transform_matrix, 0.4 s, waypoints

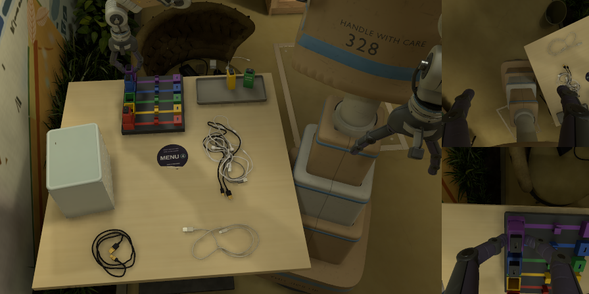R -36 -766 92, 0 -1 -100, -37 93 -1, 20, tips 0 -18 145, 0 19 146. L 345 36 457, 0 0 -100, 0 -100 0, 126, tips 0 75 146, 0 -74 147. Base. Camera 868 -156 1124, -55 -16 -82, -30 95 1
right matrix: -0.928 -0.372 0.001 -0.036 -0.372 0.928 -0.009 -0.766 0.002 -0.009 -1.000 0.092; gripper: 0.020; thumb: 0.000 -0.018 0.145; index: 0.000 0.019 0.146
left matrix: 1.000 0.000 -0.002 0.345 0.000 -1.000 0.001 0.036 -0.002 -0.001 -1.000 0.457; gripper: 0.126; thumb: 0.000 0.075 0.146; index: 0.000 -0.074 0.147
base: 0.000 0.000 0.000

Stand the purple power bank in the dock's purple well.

right matrix: -0.928 -0.372 0.002 -0.036 -0.372 0.928 -0.009 -0.765 0.002 -0.009 -1.000 0.088; gripper: 0.005; thumb: 0.000 -0.003 0.139; index: 0.000 -0.005 0.136
left matrix: 1.000 0.000 -0.001 0.345 0.000 -1.000 0.000 0.037 -0.001 0.000 -1.000 0.457
